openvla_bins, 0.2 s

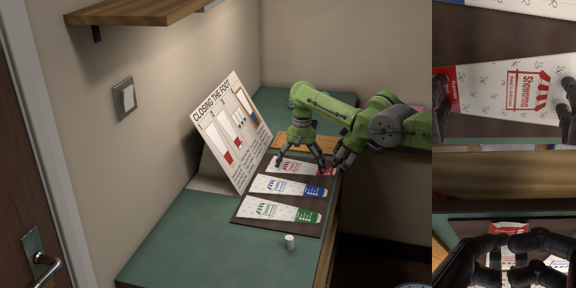R 390 66 1453, -42 71 57, -34 46 -82, 0, tips 0 0 147, 18 11 108, -18 11 108, -18 -11 108. L 285 69 1495, 6 88 47, -93 -12 35, 126, tips 19 75 147, 18 -74 146, -18 -74 147, -18 75 147. Base. Camera 1572, -6 -88 -46

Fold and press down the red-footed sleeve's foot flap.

130 130 130 126 130 128 0 128 128 128 128 128 128 128 128 128 128 128 128 128 128 128 128 128 128 255 127 127 129 128 128 128 128 128 128 128 128 128 128 128 128
